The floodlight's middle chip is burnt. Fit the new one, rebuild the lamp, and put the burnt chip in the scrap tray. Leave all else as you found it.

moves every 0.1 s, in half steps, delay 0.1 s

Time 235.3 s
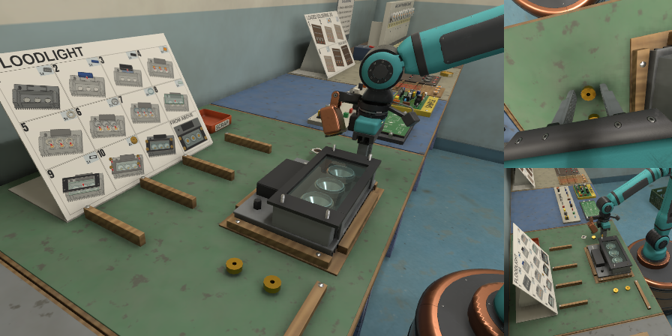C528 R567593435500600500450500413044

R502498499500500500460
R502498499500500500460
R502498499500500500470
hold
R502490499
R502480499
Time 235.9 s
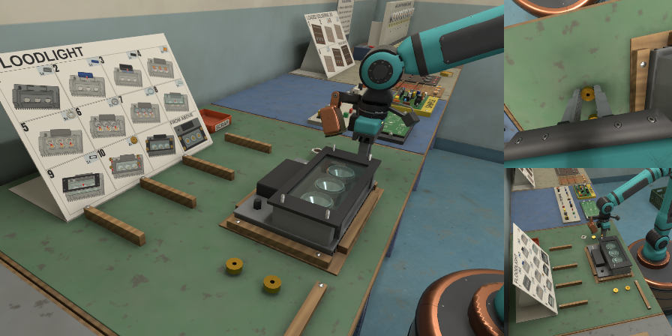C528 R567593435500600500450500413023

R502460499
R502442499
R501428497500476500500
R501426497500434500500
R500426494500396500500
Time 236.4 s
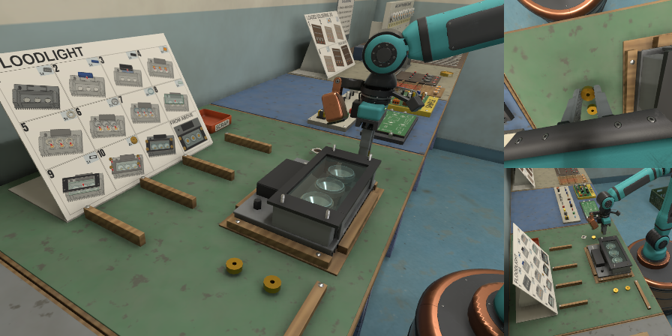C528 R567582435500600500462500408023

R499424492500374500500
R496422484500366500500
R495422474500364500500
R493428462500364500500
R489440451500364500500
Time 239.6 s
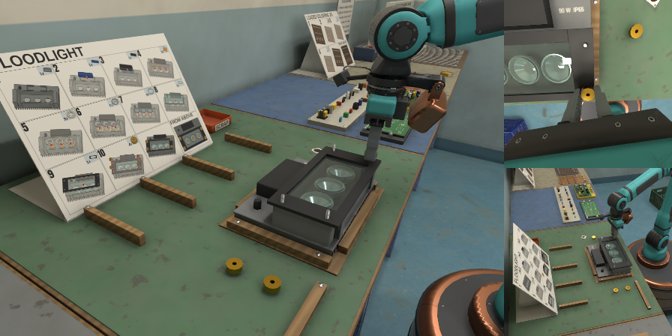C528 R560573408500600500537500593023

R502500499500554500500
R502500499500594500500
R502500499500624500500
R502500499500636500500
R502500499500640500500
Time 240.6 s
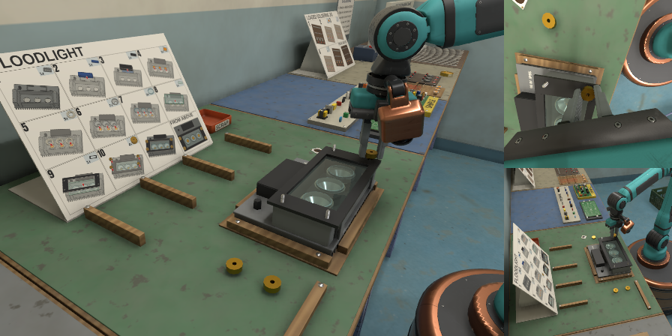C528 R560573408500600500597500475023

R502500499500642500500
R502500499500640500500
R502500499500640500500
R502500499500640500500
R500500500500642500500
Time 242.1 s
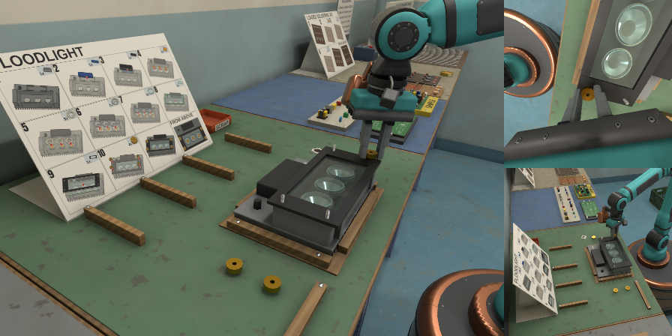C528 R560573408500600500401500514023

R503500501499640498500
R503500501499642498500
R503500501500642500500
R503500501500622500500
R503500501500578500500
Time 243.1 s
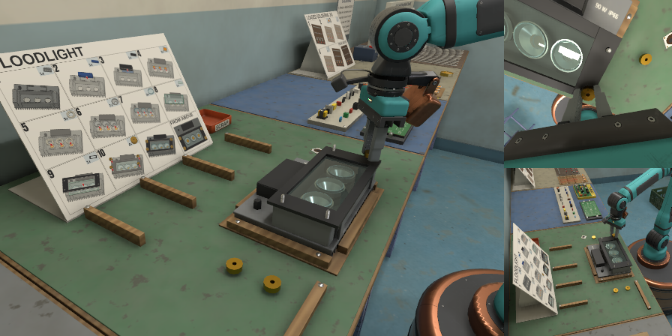C528 R560573408500600500492500600023

R503500501500496500510
R503500501500482500509
R502498499500444500500
R502496499500402500500
R502496499500372500500
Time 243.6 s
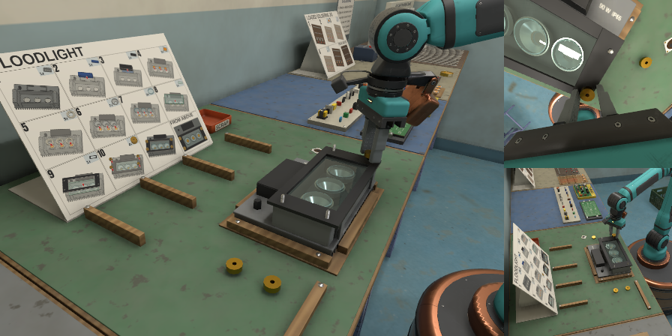C528 R560574408500600500475500597032

R502498499500360500500
R504498499500358500500
R504498499500356500500
R502496499501356502500
R502496499501356502500
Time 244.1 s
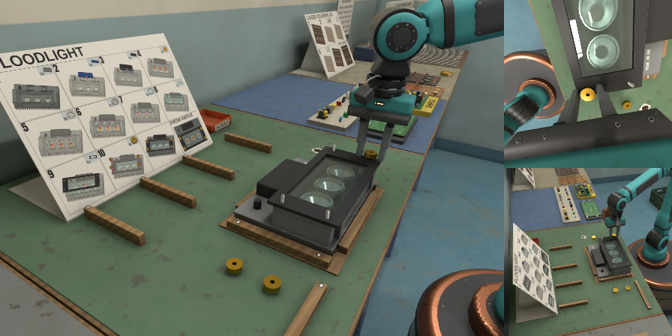C528 R560574408500600500409501541032

R502498499501356502500
R502498499500356500500
R502498499500356500500
R502498499500356500500
R502498499501356502500
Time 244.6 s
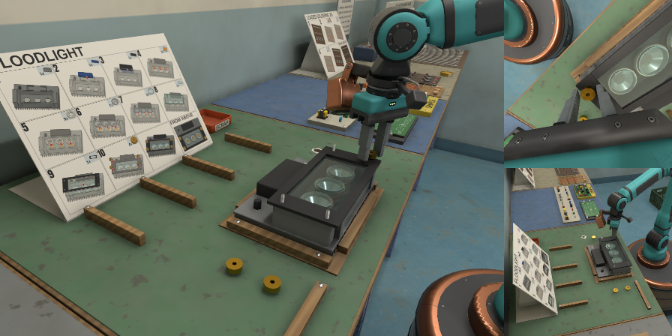C528 R560574408500600500419500441032

R502498499501354502500
R502496499500354500500
R502496499500356500500
R502498499500356500500
R504498499498356501500
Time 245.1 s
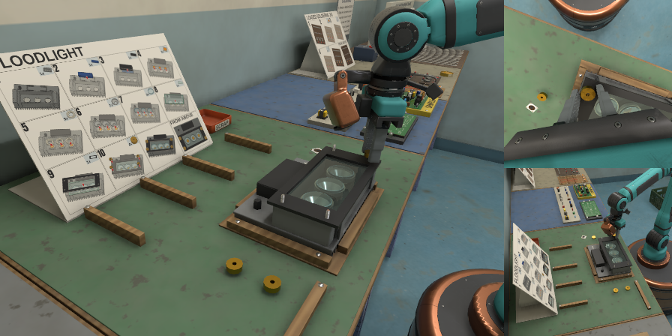C528 R560573408500600500510500401032

R504498499500356500500
R503498501500356500500
R502498499500356500500
R502498499500356500500
R502496499500356500500
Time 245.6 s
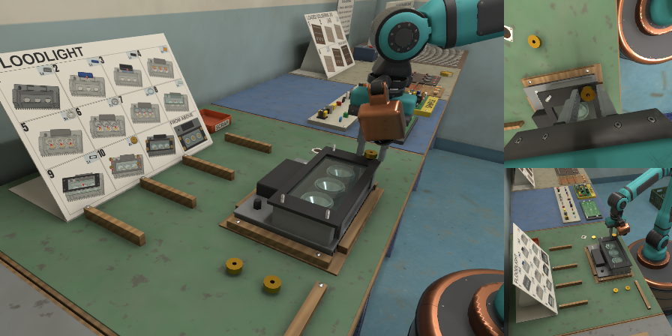C528 R560573408500600500591500459032

R502496499500356500500
R502496499500356500500
R502498499500354500500
R502498499502356499500
R502498499502388499500
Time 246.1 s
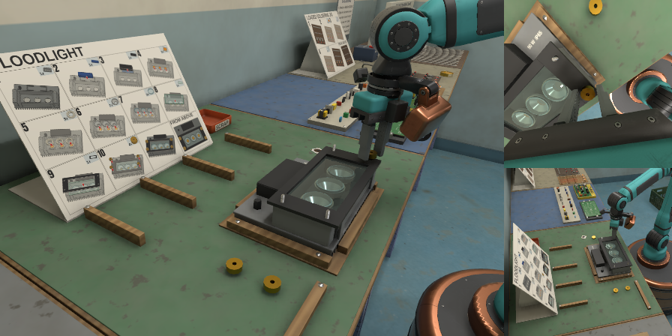C528 R560573408500600500581501558032

R502498499500434500500
hold
hold
hold
hold
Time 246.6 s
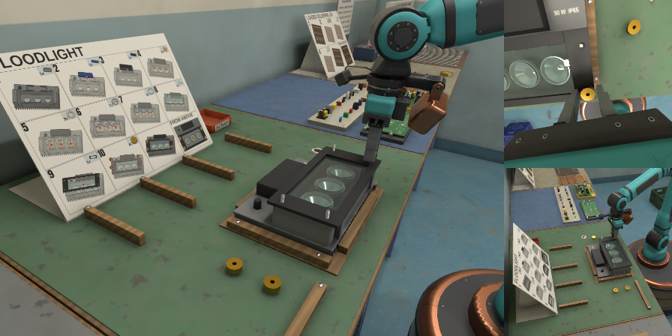C528 R560573408500600499543501590032

R502498499502506499468
R502498499502518499500
R502498499500556500500
R502498499500598500500
R502498499500628500500
R502498499500640500500
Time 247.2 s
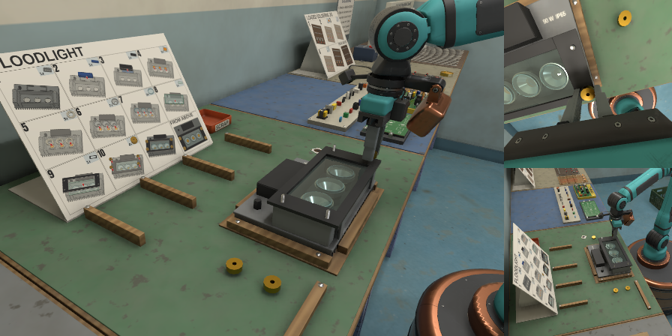C528 R560573408500600500572500569024

R502498499500644500500
R502498499500644500500
R502498499500644500500
R502498499500644500500
R502498499500644500500
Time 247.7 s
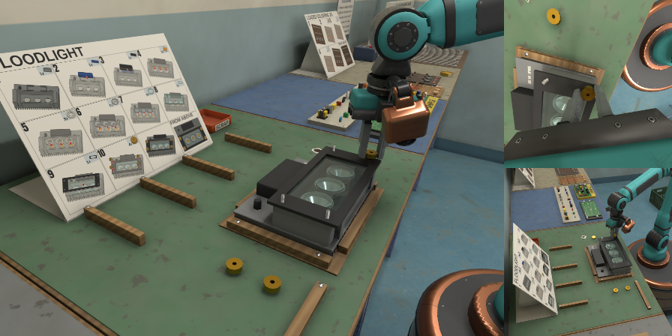C528 R560573408500600500599500483024

R502498499500644500500
R502498499500644500500
R502498499500644500500
R502498499500646500500
R502498499500646500500
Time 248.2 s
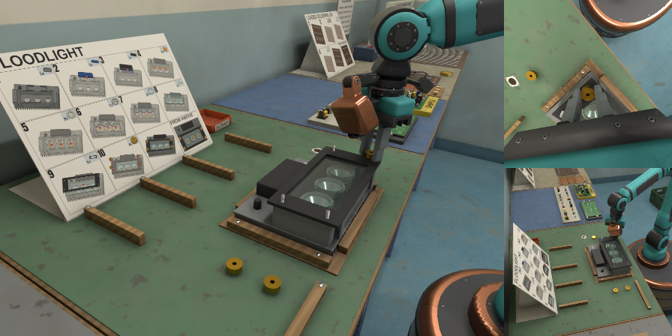C528 R560573408500600500535500406024

R502498499500644500500
R502498499500644500500
R502498499500644500500
R502498499500644500500
R502498499500644500500
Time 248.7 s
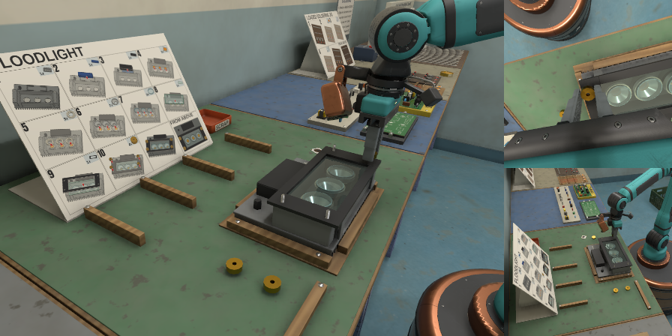C528 R560573408500600500437500423024

R502498499500644500500
R502498499500646500500
R502498499500646500500
R502498499500644500500
R502498499500644500500
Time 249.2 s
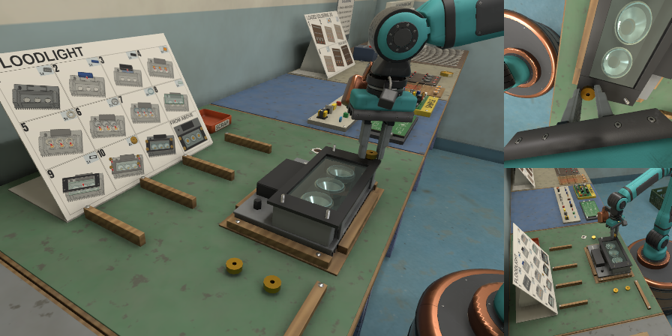C528 R560574408500600500404500527024

R502498499500644500500
R502498499500644500500
R502498499500644500500
R502498499500612500500
R502498499500566500500
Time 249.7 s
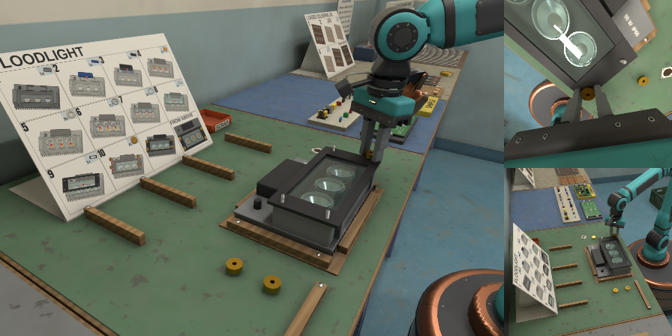C528 R560574408500600500474500596024

hold
R502498499500508500500
hold
hold
R502498499500494500510
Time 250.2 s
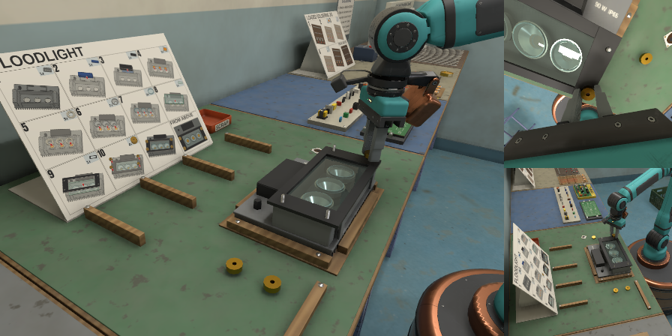C528 R560574408500600500493500600024

R502498499500482500508
R502498499500444500500
R502498499500402500500
R502498499501372502500
R502498499501360502500
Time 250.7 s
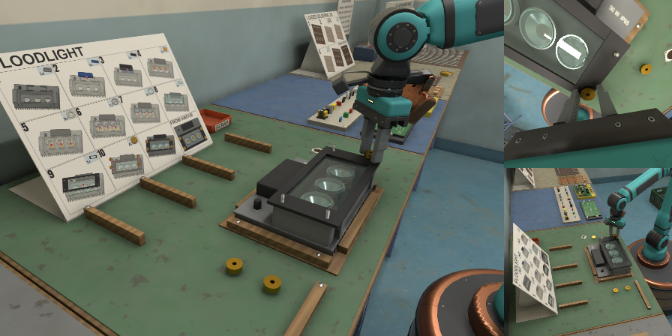C528 R560574408500600500467500594032

R502496499501358502500
R502496499500356500500
R502498499500356500500
R504498499500356500500
R504498499501356502500
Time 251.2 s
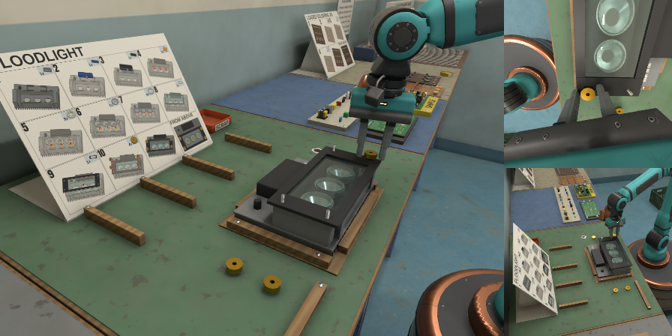C528 R560573408500600500402500521032

R502498499501356502500
R502498499501356502500
R502498499500356500500
R502498499500356500500
R502498499500354500500
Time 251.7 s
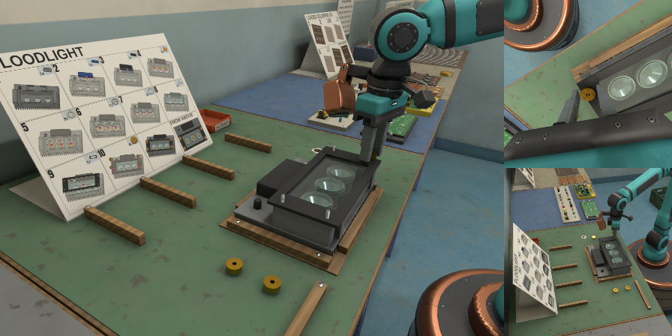C528 R560574408500600500433500426032

R503498501500354500500
R503498501500356500500
R502498499500356500500
R502498499498356501500
R502496499498356501500
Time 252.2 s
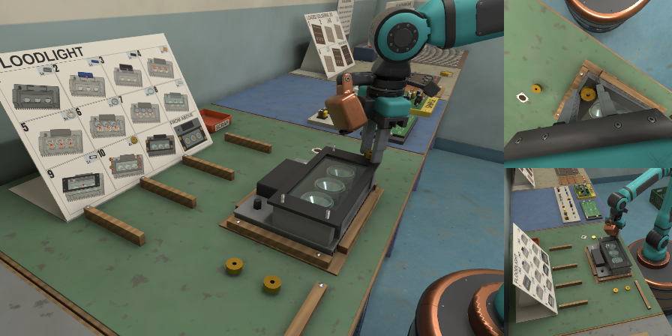C528 R560574408500600500540500409032

R502496499500356500500
R502498499500356500500
R502498499500356500500
R502498499500356500500
R502498499500356500500
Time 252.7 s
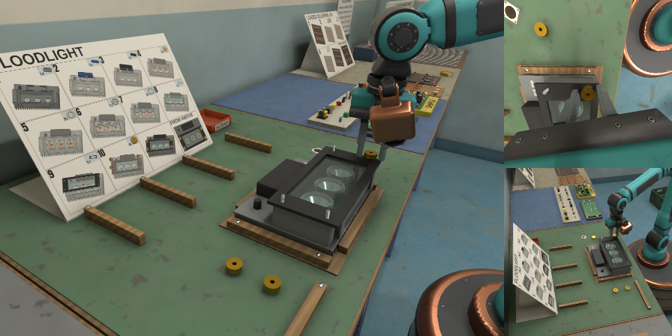C528 R560574408500600500598500479032

R502498499500354500500
R502498499500354500500
R502498499500356500500
R502498499500390500500
R502498499500434500500
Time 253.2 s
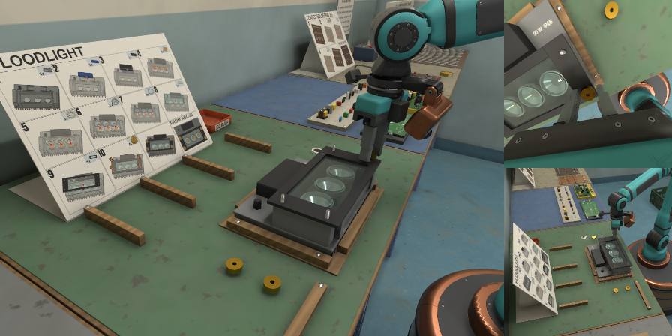C528 R560574408500600500567500574032

hold
hold
hold
hold
R502498499500506500468
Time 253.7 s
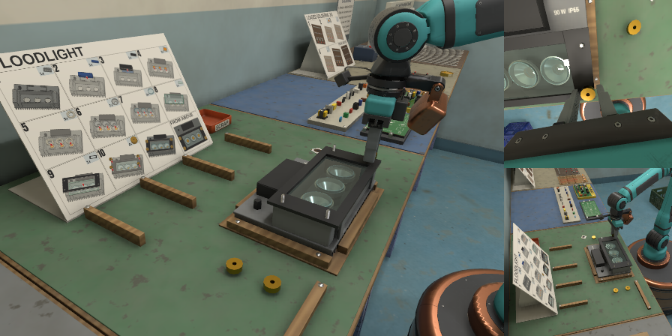C528 R560574408500600500543500590032

R502498499500520500500
R502498499500558500500
R502498499500598500500
R502498499500626500500
R502498499500638500500
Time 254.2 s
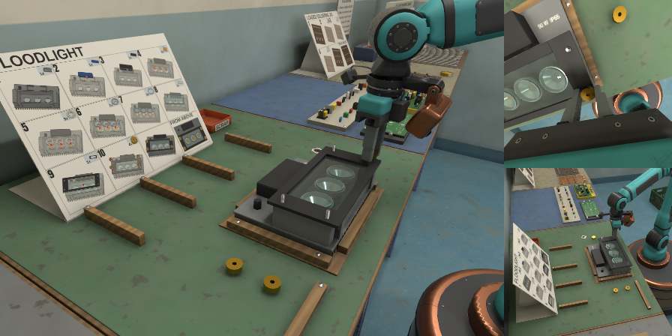C528 R560574408500600500573500569025

R502498499500642500500
R502498499500644500500
R502498499500646500500
R502498499500646500500
R502498499500644500500
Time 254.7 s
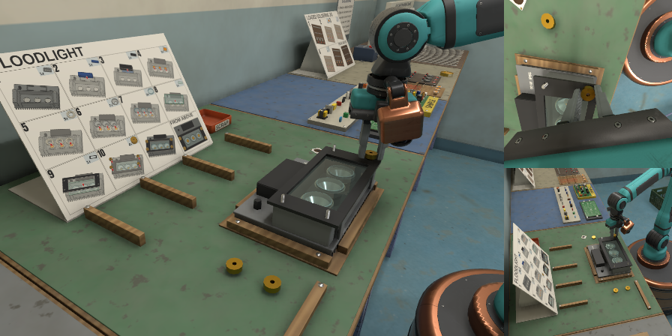C528 R560574408500600500596500473024

R502498499500644500500
R502498499500644500500
R502498499500644500500
R502498499500644500500
R502498499500644500500
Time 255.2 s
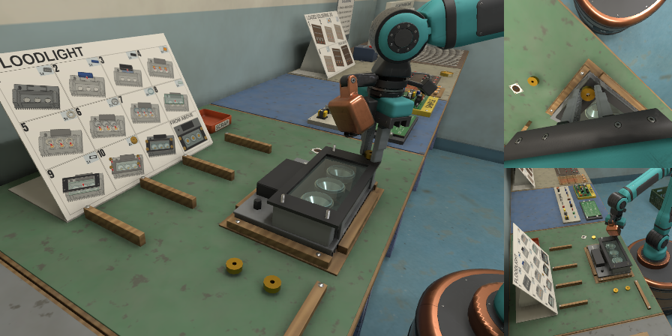C528 R560574408500600500515500401024

R502498499500646500500
R502498499498646501500
R502498499498644501500
R502498499498644501500
R502498499500644500500
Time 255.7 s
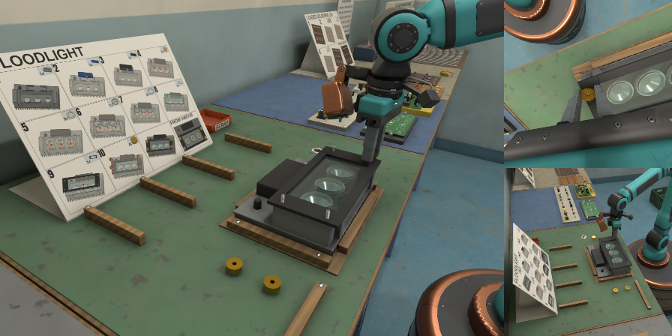C528 R560574408500600500429500430024

R502498499500644500500
R502498499500644500500
R502498499500644500500
R502498499500646500500
R502498499500646500500
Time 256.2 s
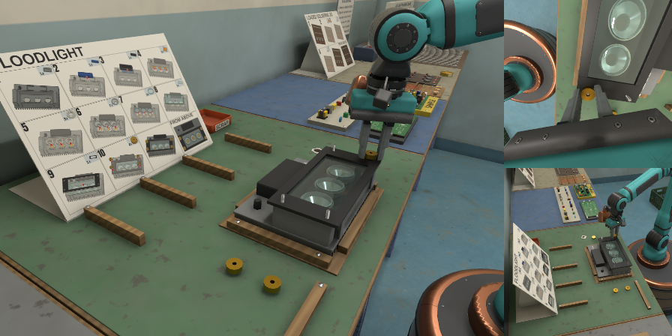C528 R560574408500600500407500536024

R502498499500644500500
R502498499500644500500
R502498499500642500500
R502498499500612500500
R502498499500566500500
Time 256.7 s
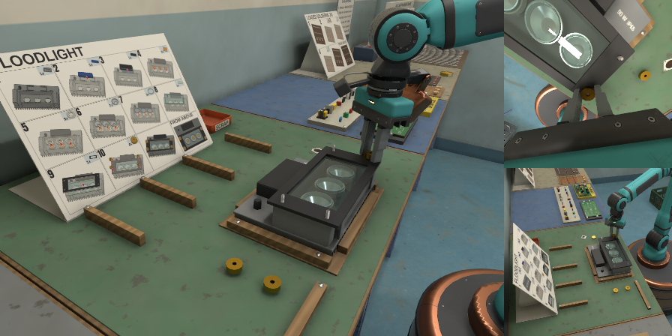C528 R560574408500600500473500596024

R502498499500528500500
hold
hold
hold
R502498499500494500510
R502498499500482500508
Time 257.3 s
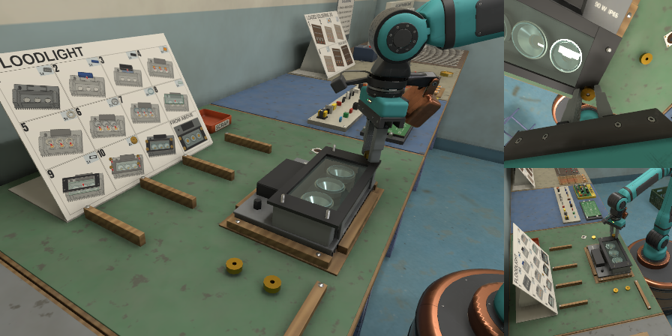C528 R560574408500600500493500600024

R502498499500444500500
R502496499500402500500
R504496499500372500500
R504498499500360500500
R502498499501358502500
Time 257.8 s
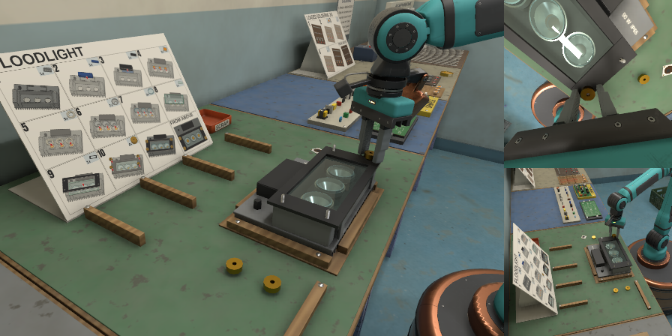C528 R560574408500600500449500586032

R502498499501356502500
R502498499501356502500
R502498499500356500500
R502498499500356500500
R502498499500356500500
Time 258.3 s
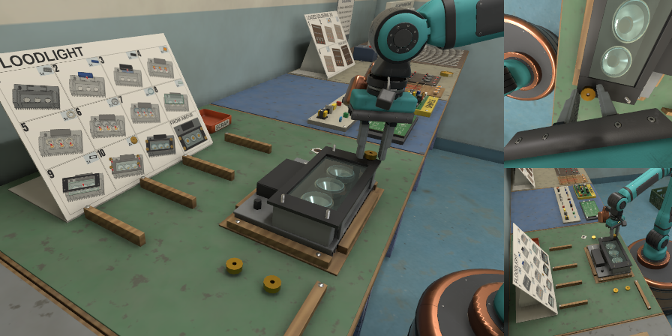C528 R560574408500600500400500500032

R503498501500354500500
R503498501501354502500
R502498499500356500500
R502496499498356501500
R502496499500356500500
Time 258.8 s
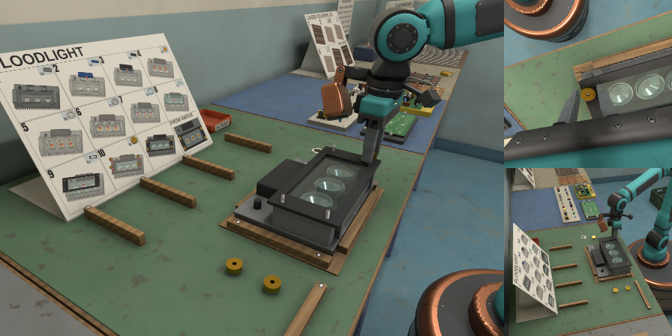C528 R560574408500600500450500413032

R502498499498356501500
R504498499500356500500
R502498499500356500500
R502498499500356500500
R502498499500356500500
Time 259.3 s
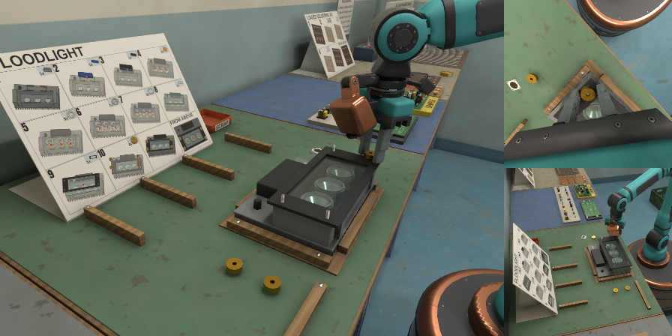C528 R560574408500600500550500413032

R502498499500356500500
R502498499500356500500
R502498499500356500500
R502498499500356500500
R502498499500354500500
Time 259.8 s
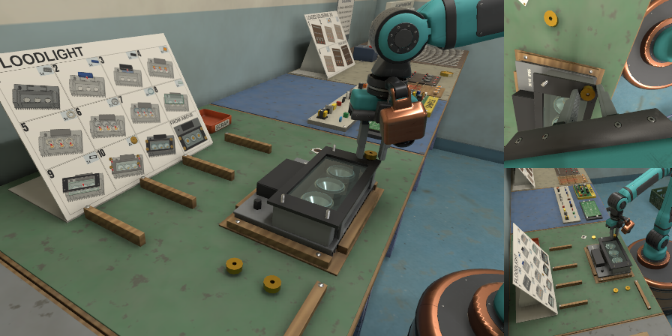C528 R560574408500600500600500499032

R502498499500354500500
R502498499500356500500
R502498499500390500500
R502498499500434500500
hold
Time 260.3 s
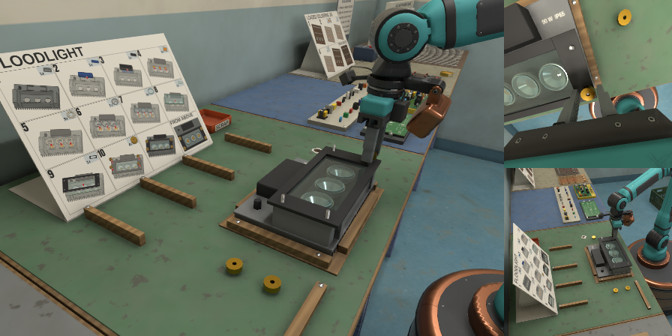C528 R560574408500600500554501584032

hold
hold
hold
R502496499500506500468
R502496499500518500500
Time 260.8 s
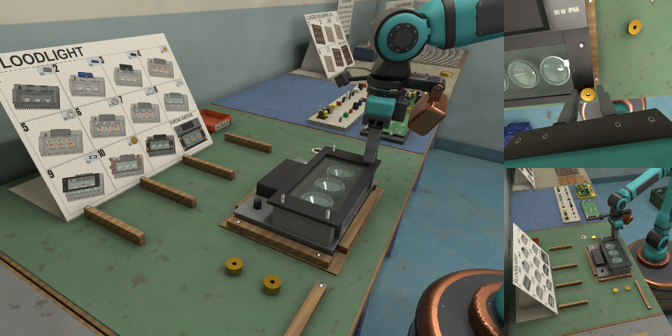C528 R560574408500600500543500590032

R502498499500558500500
R502498499500598500500
R502498499500628500500
R502498499500640500500
R502498499500644500500
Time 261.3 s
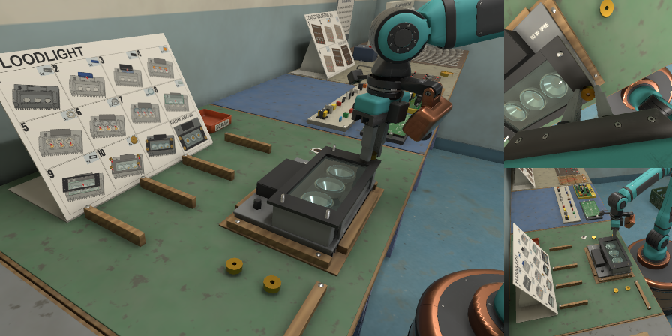C528 R560574408500600500585500553024

R502498499500644500500
R502498499500644500500
R502498499500644500500
R502498499500644500500
R502498499500644500500
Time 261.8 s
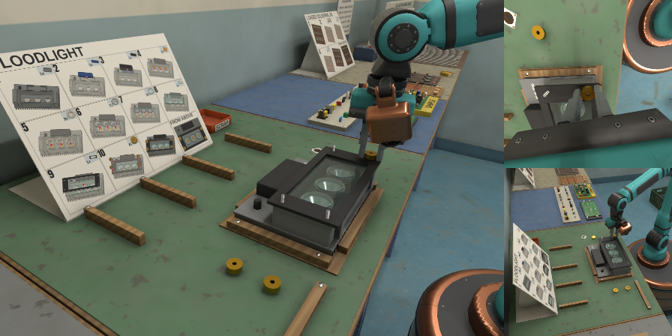C528 R560574408500600500589500454024

R502498499498644501500
R502498499498644501500
R502498499498644501500
R502498499500644500500
R502498499500646500500
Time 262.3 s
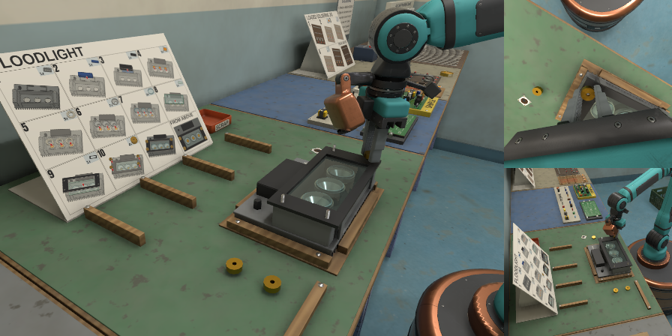C528 R560574408500600500505500400024

R502498499500646500500
R502498499500644500500
R502498499500644500500
R502498499500644500500
R502498499500644500500
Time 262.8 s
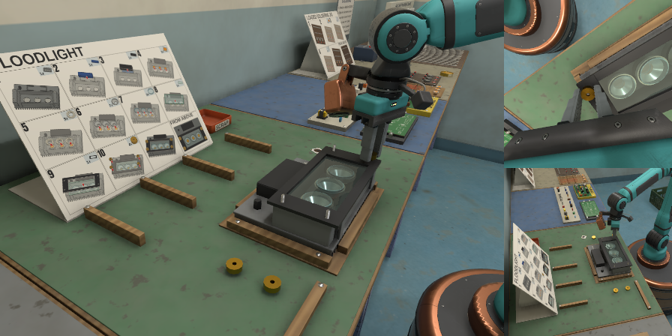C528 R560574408500600500416500446024

R502498499500644500500
R502498499500644500500
R502498499500646500500
R502498499500646500500
R502498499500644500500
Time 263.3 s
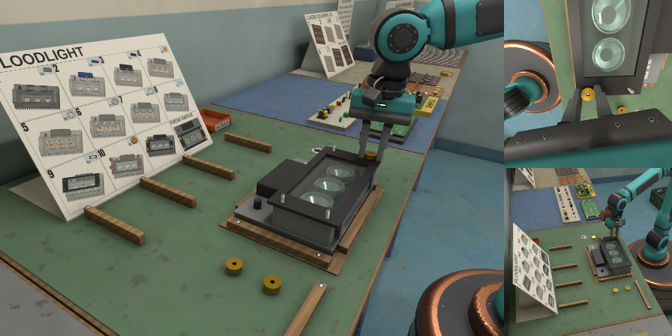C528 R560574408500600500411500546024

R502498499500644500500
R502498499500642500500
R502498499500612500500
R502498499500566500500
hold
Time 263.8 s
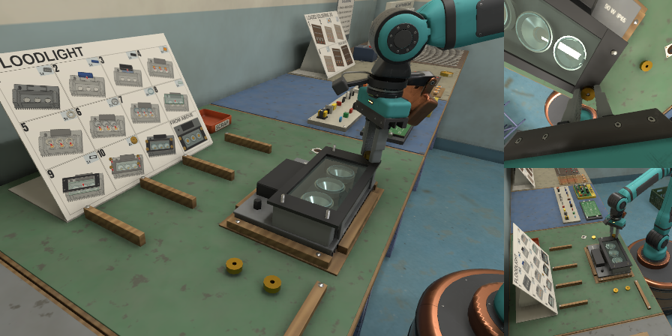C528 R560574408500600500486500599024

R502498499500508500500
hold
hold
R502498499500494500510
R502498499500482500508
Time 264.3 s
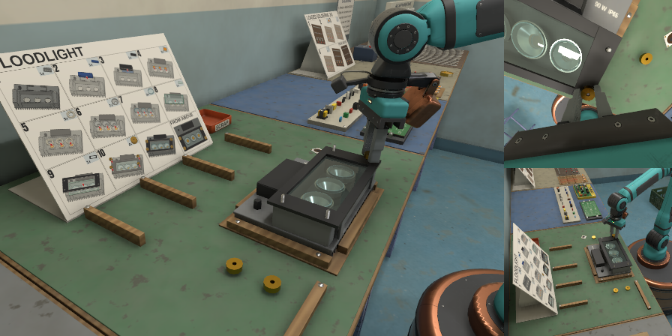C528 R560574408500600500492500600032

R502498499500444500500
R502498499500404500500
R502498499500374500500
R502498499500362500500
R502496499500358500500
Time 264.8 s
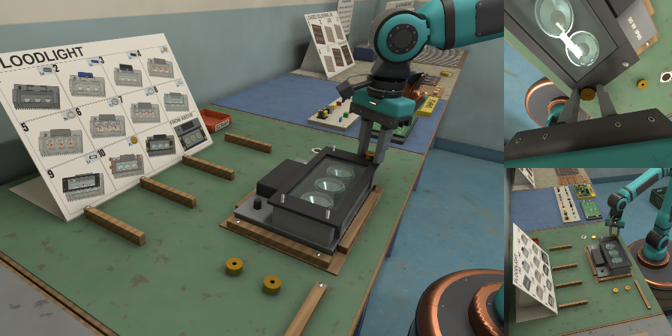C528 R560574408500600500441500581032

R502496499500358500500
R502498499500358500500
R504498499501358502500
R504498499501356502500
R504498499501356502500
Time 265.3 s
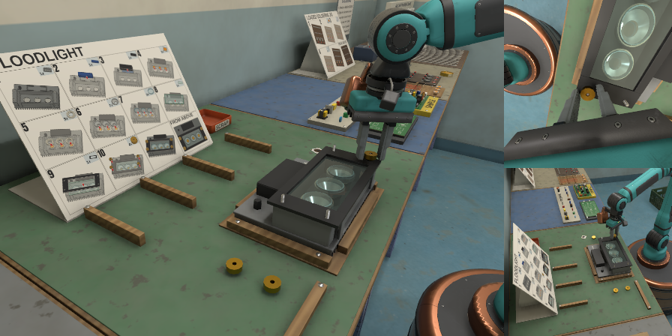C528 R560574408500600500400500491032

R502498499500356500500
R502498499500358500500
R502498499500358500500
R503498501500358500500
R503498501500358500500
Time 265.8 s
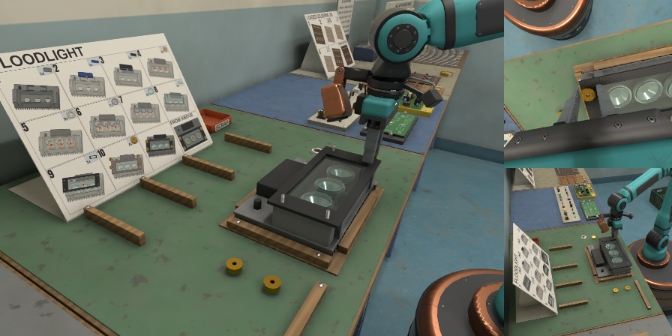C528 R560574408500600500457500410032

R502498499500358500500
R502498499498356501500
R502496499498356501500
R502496499500356500500
R502498499500366500500
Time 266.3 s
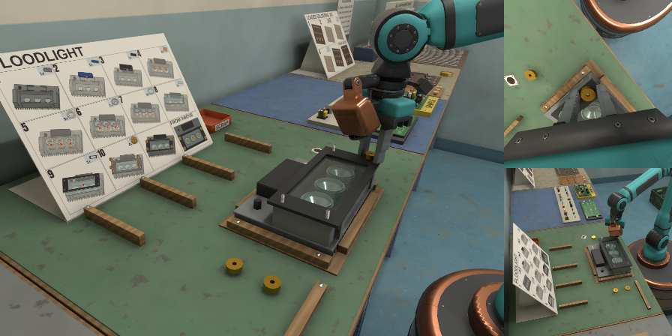C528 R560574408500600500556500417032

R502498499500404500500
R502498499500448500500
hold
hold
hold
